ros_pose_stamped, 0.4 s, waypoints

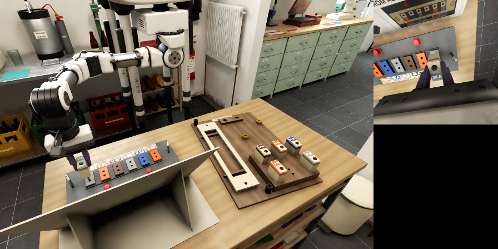R 567 -483 120, 0 1 -100, -6 -100 -1, 25. Base. Camera 1094 -418 579, -69 41 -60, 51 86 -1
pose: {position: {x: 0.5668, y: -0.4833, z: 0.1197}, orientation: {x: -1.000, y: 0.029, z: 0.001, w: 0.004}}
gripper: {position: 0.0250}
base: {forward: 0.0000, left: 0.0000, turn_left: 0.000}

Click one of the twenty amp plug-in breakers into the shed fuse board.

pose: {position: {x: 0.5662, y: -0.4836, z: 0.0967}, orientation: {x: -1.000, y: 0.029, z: 0.001, w: 0.004}}
gripper: {position: 0.0003}
base: {forward: -0.0001, left: -0.0001, turn_left: 0.000}
